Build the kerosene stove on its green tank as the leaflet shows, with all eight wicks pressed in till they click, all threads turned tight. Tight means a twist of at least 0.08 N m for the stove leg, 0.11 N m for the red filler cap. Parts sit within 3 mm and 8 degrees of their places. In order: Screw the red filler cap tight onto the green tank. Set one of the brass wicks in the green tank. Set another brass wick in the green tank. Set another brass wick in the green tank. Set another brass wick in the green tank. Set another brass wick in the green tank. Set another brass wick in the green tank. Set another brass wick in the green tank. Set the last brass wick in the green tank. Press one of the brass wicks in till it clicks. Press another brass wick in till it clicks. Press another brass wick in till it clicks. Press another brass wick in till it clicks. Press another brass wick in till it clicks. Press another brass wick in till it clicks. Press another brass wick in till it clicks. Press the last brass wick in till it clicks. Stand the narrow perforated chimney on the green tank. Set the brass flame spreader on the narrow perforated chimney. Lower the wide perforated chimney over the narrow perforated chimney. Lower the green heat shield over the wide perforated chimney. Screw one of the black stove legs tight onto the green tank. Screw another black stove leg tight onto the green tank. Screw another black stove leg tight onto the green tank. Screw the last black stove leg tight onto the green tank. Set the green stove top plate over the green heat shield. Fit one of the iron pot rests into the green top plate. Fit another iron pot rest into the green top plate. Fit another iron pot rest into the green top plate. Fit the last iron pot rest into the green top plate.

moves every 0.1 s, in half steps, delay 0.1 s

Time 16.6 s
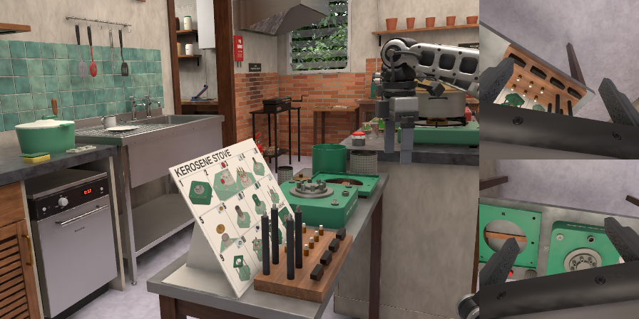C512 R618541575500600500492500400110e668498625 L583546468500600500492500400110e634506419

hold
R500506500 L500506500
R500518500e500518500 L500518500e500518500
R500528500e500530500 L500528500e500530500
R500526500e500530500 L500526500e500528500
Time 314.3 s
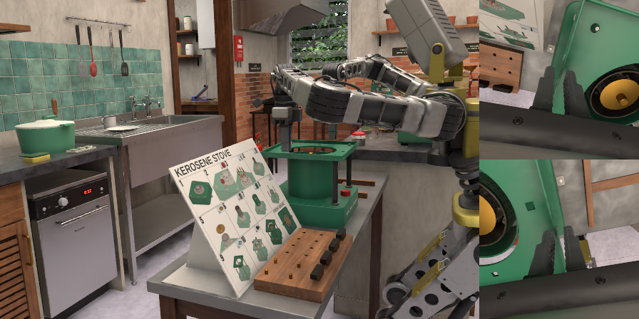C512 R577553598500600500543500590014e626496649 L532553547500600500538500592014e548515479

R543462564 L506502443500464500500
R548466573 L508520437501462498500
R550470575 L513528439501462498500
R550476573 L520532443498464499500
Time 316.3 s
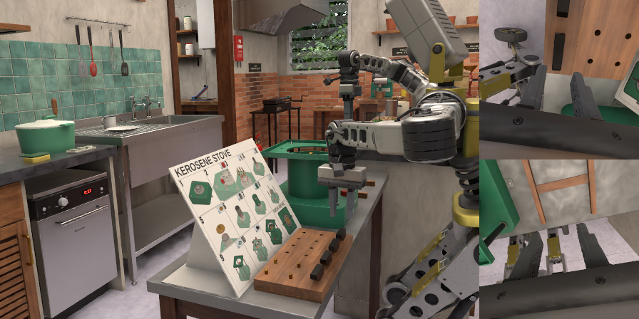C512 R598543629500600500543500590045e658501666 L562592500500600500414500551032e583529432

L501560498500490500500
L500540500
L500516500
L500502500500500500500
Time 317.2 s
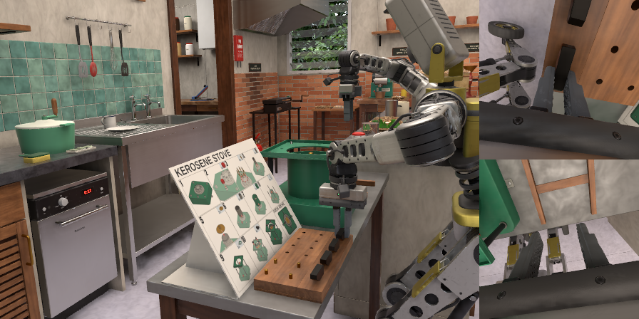C512 R598543629500600500543500590045e658501666 L562603500500600500410500544013e582530433

hold
L500490500
L499476502
L497450501
L500422500
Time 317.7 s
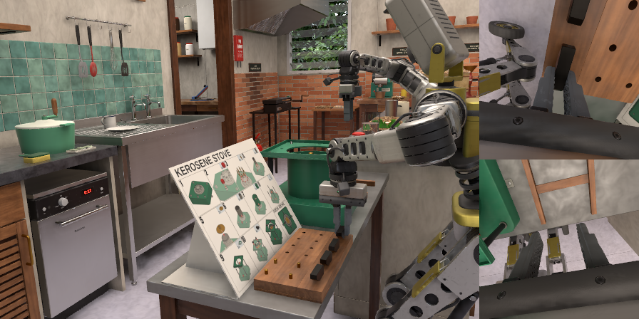C512 R598543629500600500543500590045e658501666 L562601500500600500410500544013e582530432

L500404500
L500398500
L500398506
L501398515
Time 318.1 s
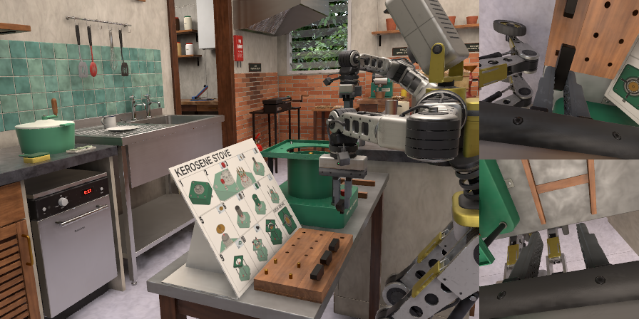C512 R598543629500600500543500590045e658501666 L562583500500600500410499544013e584528431

L500404530
Re500502500 L500412547e434466547
L502424566
L503434582
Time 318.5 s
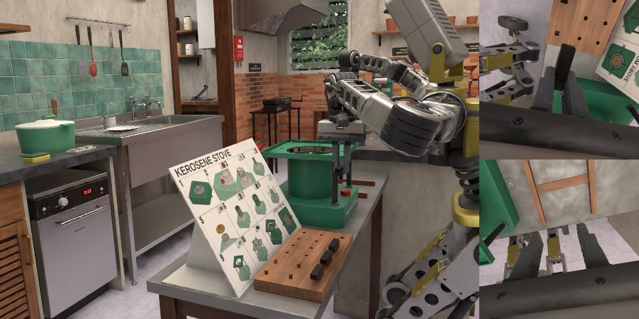C512 R598543629500600500543500590045e658501666 L562560506500600500410500544013e574524438

L503454592
L503472599
L504484601
L504490603e456464599
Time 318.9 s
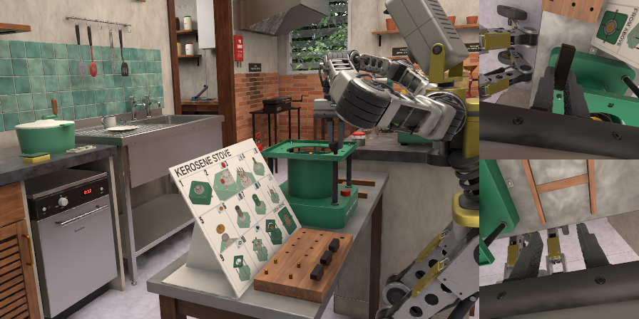C512 R598543629500600500543500590045e658501666 L563549526500600500410500544013e558514457

L502494603
L502498603
L504500603
L503498605
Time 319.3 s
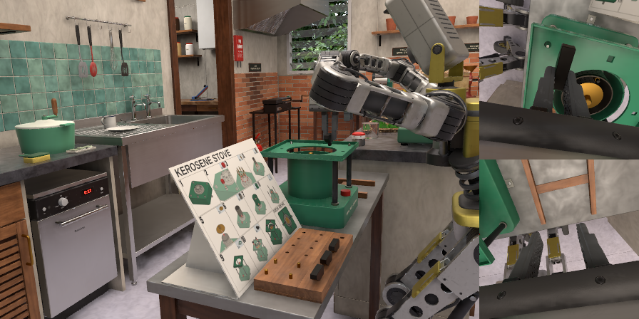C512 R598543629500600500543500590045e658501666 L563547549500600500410500544013e549507480

L501496604e498482601
L502498603e506484598
L502500603e512490598
L502504603e517496595
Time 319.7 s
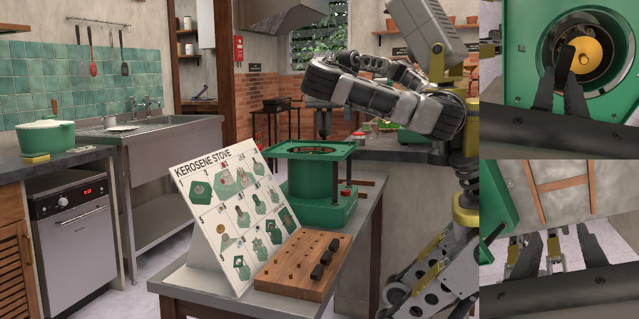C512 R598543629500600500543500590045e658501666 L564547572500600500410500543013e548504503

L501510592
L500516577
L500520549
L498520518
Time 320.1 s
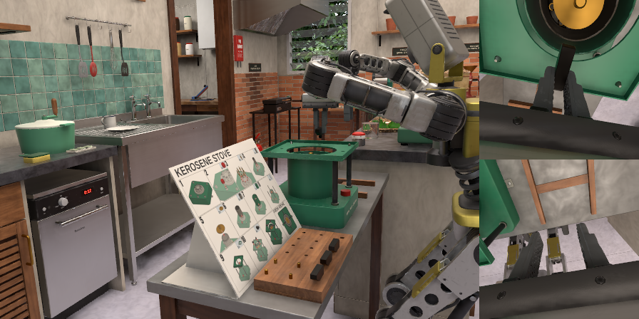C512 R598543629500600500543500590045e658501666 L565549592500600500410500543013e553504522

L497512501
hold
hold
L500502500
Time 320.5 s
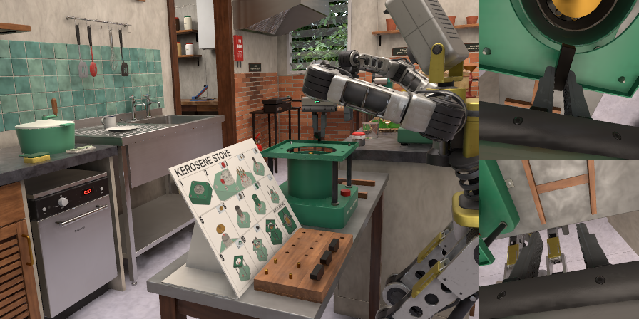C512 R598543629500600500543500590045e658501666 L565552594500600500410500544013e553506524

L500510500
L500516500
L500518500
L500518500
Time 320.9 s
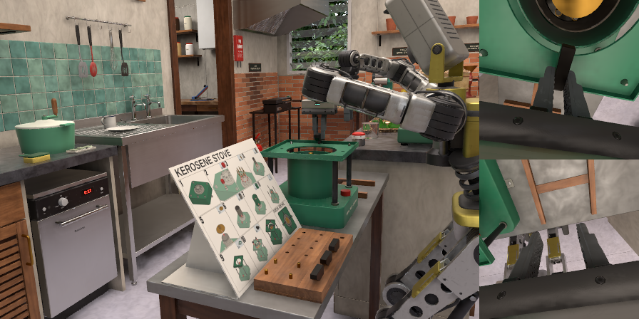C512 R598543629500600500543500590045e658501666 L565554594500600500410500544013e552507524

L500518500
L500516500
L500510500
hold
